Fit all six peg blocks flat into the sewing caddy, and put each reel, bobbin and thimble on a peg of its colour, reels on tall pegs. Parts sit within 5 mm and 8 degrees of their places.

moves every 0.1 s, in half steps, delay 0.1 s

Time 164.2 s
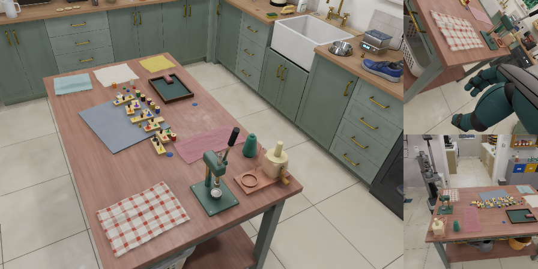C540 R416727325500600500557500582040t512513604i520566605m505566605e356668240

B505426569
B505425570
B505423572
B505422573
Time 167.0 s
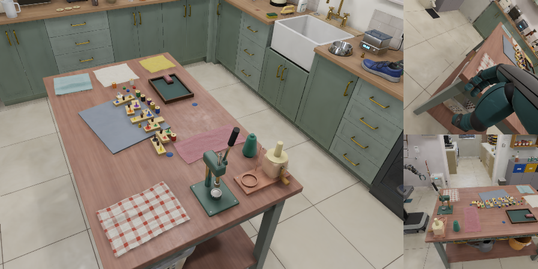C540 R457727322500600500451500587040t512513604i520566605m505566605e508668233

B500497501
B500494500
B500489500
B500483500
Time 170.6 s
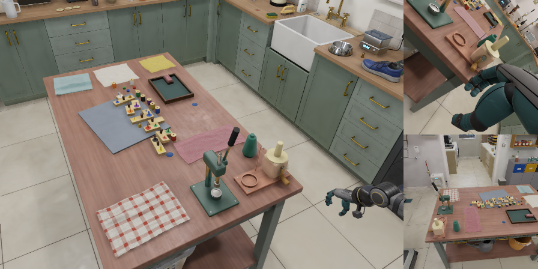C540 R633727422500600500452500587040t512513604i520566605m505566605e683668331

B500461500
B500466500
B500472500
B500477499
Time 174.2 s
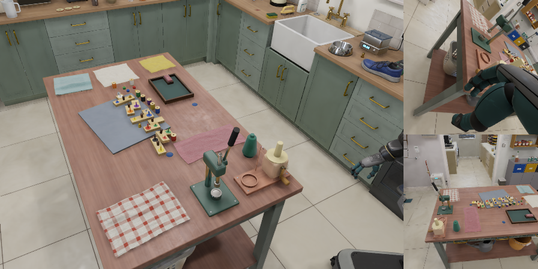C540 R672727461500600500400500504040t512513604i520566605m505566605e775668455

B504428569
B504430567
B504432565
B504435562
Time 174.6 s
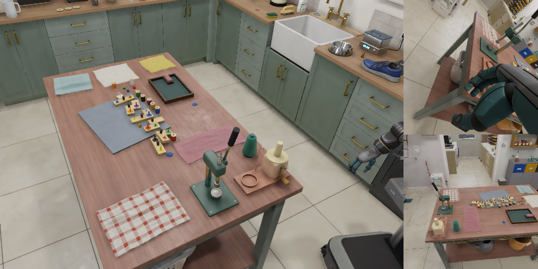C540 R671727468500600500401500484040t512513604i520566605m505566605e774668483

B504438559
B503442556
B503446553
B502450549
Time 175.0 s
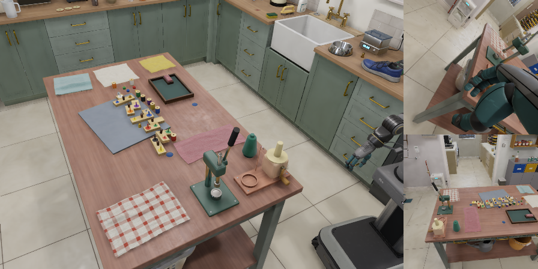C540 R669727474500600500405500468040t512513604i520566605m505566605e768668506

B502453545
B501458540
B501462536
B501467531
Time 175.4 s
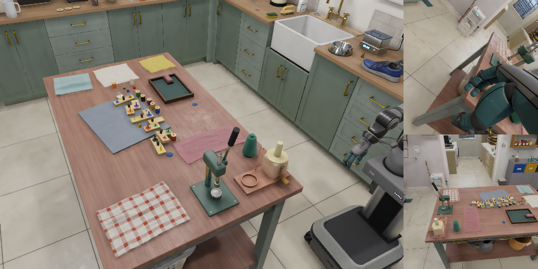C540 R668727478500600500410500456040t512513604i520566605m505566605e761668523

B501472527
B501478522
B500483517
B500487512
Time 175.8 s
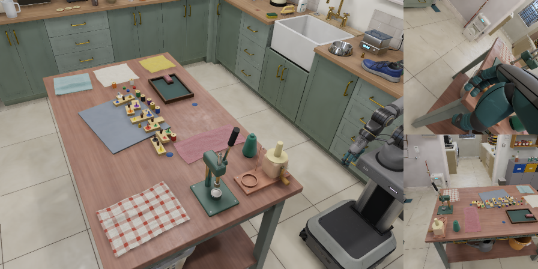C540 R667727480500600500414500450040t512513604i520566605m505566605e756668533

B500492507
B500496502
B500493500
B500484500
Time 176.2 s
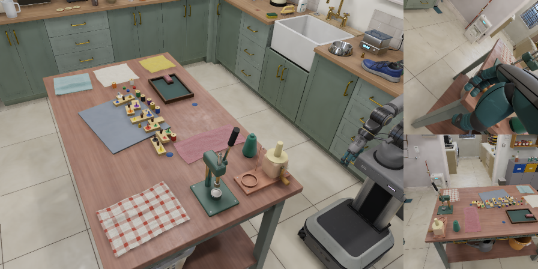C540 R666727481500600500414500448040t512513604i520566605m505566605e754668536

B500473500
B500464500
B500455500
B500447500
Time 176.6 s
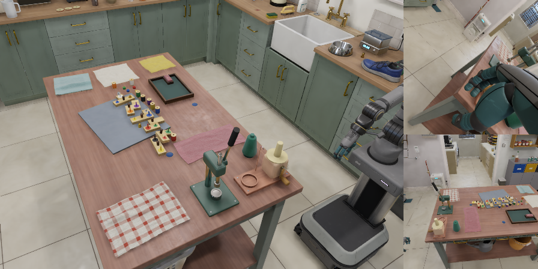C540 R660727491500600500414500448040t512513604i520566605m505566605e749668544

B500441500
B500436501
B500432501
B500429500
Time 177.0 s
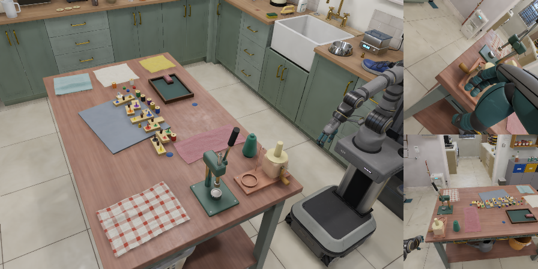C540 R647727512500600500415500448040t512513604i520566605m505566605e737668564

B500428500
B500428500
B500431500
B500434500
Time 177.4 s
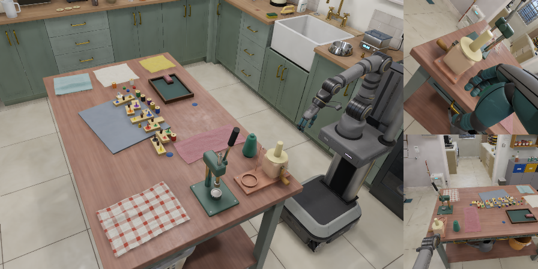C540 R631727538500600500415500448040t512513604i520566605m505566605e721668590

B500439501
B500445501
B500453500
B500461500
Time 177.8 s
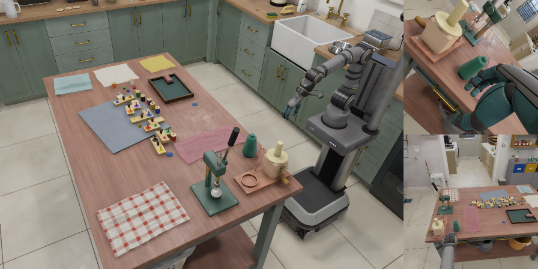C540 R619727559500600500415500448040t512513604i520566605m505566605e708668612

B500470500
B500480500
B500490500
hold
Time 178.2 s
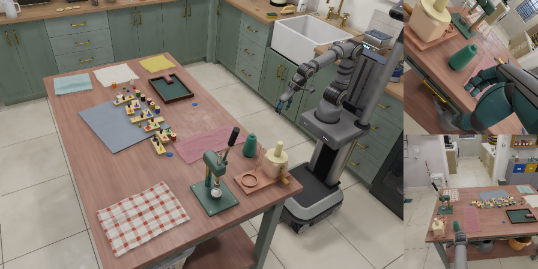C540 R613727569500600500415500448040t512513604i520566605m505566605e701668623

hold
hold
hold
hold
B501498500
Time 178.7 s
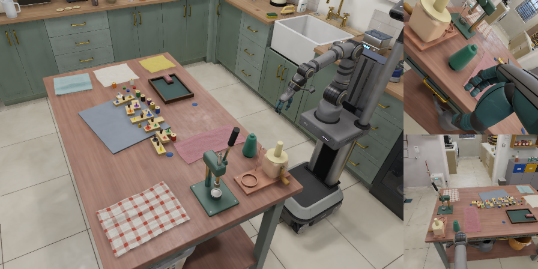C540 R613727569500600500415500448040t512513604i520566605m505566605e700668624

B504494500
B508488500
B513481499
B516475499
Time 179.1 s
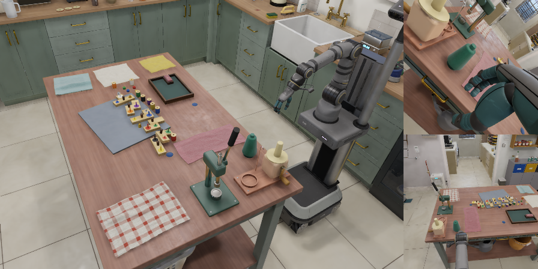C540 R611727570500600500415500448040t512513604i520566605m505566605e698668625

B520469499
B523464499
B527459499
B529455498
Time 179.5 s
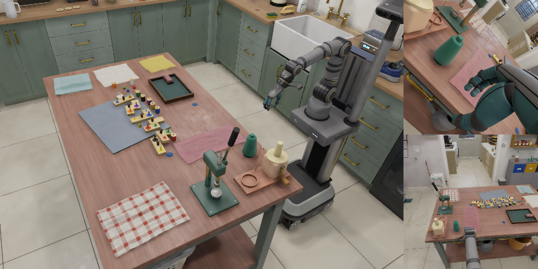C540 R597727576500600500414500448040t512513604i520566605m505566605e685668631

B532451498
B534447498
B537444499
B539441498
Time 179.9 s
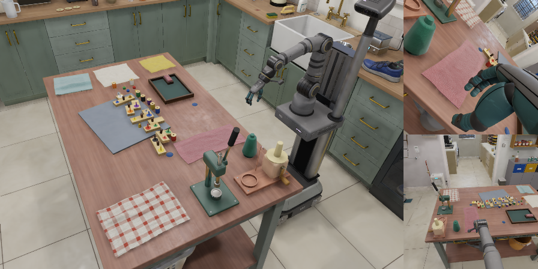C540 R575727587500600500414500449040t512513604i520566605m505566605e663668642

B540439498
B540437498
B541437498
B542436498
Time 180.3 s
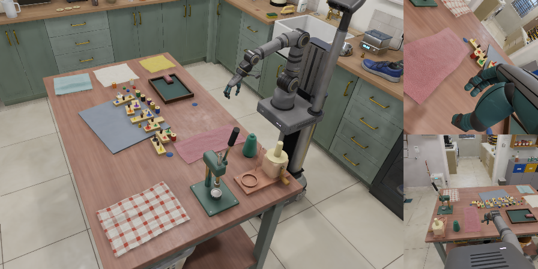C540 R548727601500600500414500449040t512513604i520566605m505566605e636668655

B541437498
B540438498
B539439498
B539441498
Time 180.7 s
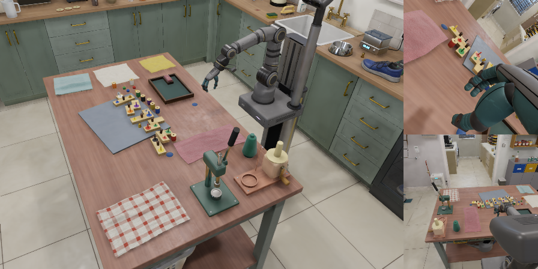C540 R519727616500600500414500450040t512513604i520566605m505566605e608668669

B537444498
B535447498
B532451498
B529455499
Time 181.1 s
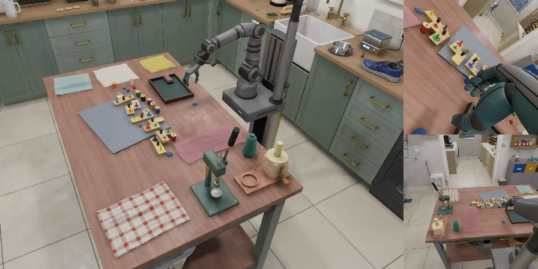C540 R493727629500600500413500450040t512513604i520566605m505566605e583668682

B526460499
B523465499
B519471499
B515476499
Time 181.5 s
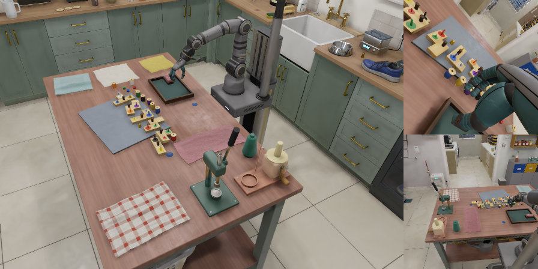C540 R475727639500600500413500450040t512513604i520566605m505566605e564668691

B512482499
B508488500
B504494500
hold
